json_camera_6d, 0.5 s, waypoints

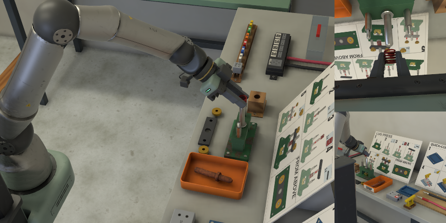R 206 -32 1377, 77 58 26, 29 -69 66, 21. Base. Camera 1132, -8 -71 -70
{"arm": {"position": [0.206, -0.032, 1.377], "rotation": [-0.561, 0.438, 0.703, 0.293, -0.689, 0.663], "gripper": 0.021}, "base": [0.000, 0.000, 0.000]}

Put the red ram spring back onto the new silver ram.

{"arm": {"position": [0.207, -0.015, 1.394], "rotation": [-0.561, 0.437, 0.703, 0.293, -0.689, 0.663], "gripper": 0.000}, "base": [0.000, 0.000, 0.000]}
